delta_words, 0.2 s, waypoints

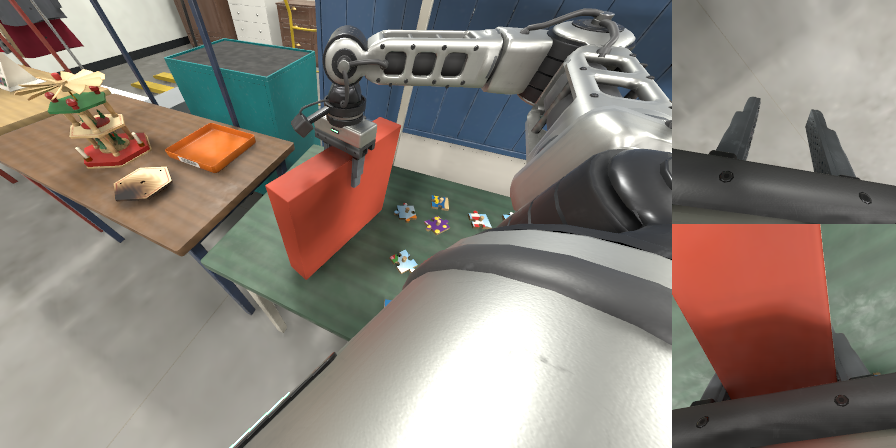R 15 307 389, 0 100 0, -74 0 68, 60. L -544 197 -49, 0 100 0, 31 0 -95, 44. Base. Head -40 51. Camera 542, 0 78 63, 100 0 0

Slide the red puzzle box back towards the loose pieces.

R right 17 up 1 away 7 ccw 14 close 3 L right 0 E501500
